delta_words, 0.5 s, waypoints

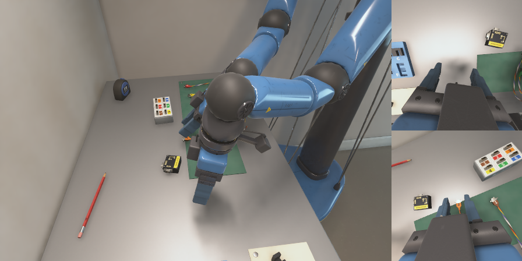R -41 439 542, -64 77 8, 13 0 99, 36. L 2 421 328, -20 98 3, 15 0 99, 72. Camera 491, -2 64 77, 100 3 0

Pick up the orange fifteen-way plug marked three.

R right 1 down 32 close 36 L right 0
